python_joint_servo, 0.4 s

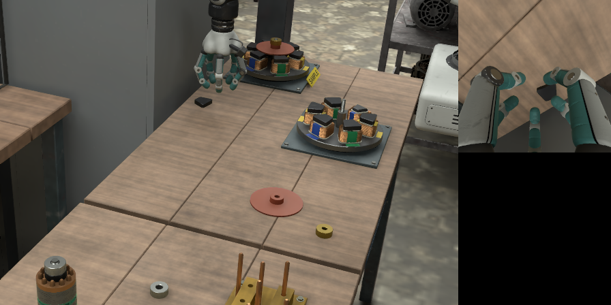R joints 16 62 66 1 54 -14, 700 -184 930, -3 3 -100, 100 -5 -3, 55, tips 0 -36 146, 34 -11 146, 21 29 146, -20 29 146, -34 -11 146. Torso joints 804. Base. Camera 129 1565 1707, 26 -84 -47, -94 -32 6
arm.servo_j([0.287, 1.084, 1.153, 0.023, 0.936, -0.248])
arm.gripper.move(0.055)
arm.move_thumb(0.000, -0.036, 0.146)
arm.move_index(0.034, -0.011, 0.146)
arm.move_middle(0.021, 0.029, 0.146)
arm.move_ring(-0.020, 0.029, 0.146)
arm.move_little(-0.034, -0.011, 0.146)
torso.move(0.804)
base.move(0.000, 0.000, 0.000)

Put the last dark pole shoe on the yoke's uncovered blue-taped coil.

arm.servo_j([0.259, 1.238, 0.904, 0.001, 0.997, -0.043])
arm.gripper.move(0.056)
arm.move_thumb(0.000, -0.035, 0.146)
arm.move_index(0.033, -0.011, 0.146)
arm.move_ring(-0.021, 0.029, 0.146)
